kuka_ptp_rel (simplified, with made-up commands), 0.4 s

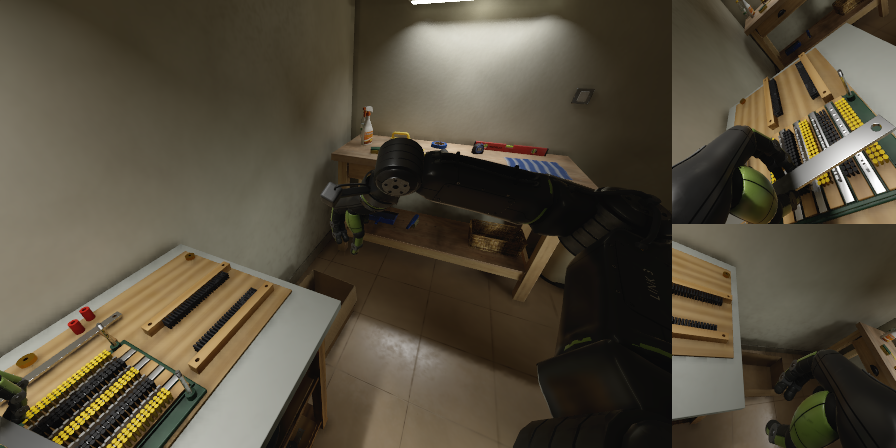R joints 108 69 -91 119 75 -77 51, 467 -284 262, -1 0 -100, 100 0 -1, 30, tips 15 24 124, 24 69 125, 6 69 125, -10 40 66, -21 39 59. L joints 100 74 -105 106 101 -48 -17, 471 296 149, 1 1 -100, -71 71 0, 16, tips 15 -31 124, 24 -61 125, 6 -62 125, -10 -42 56, -22 -42 51. Torso joints 449. Base. Camera 100 -44 590, 73 -42 -54, -50 -87 0

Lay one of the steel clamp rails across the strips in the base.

R: PTP_REL {A1 -0.02, A2 -0.02, A3 -0.01, A4 -0.05, A5 0.00, A6 0.02, A7 -0.02}
R: GRIP(30.1)
L: PTP_REL {A1 -1.90, A2 1.57, A3 0.97, A4 0.54, A5 5.33, A6 -1.36, A7 -11.20}
L: GRIP(1.2)
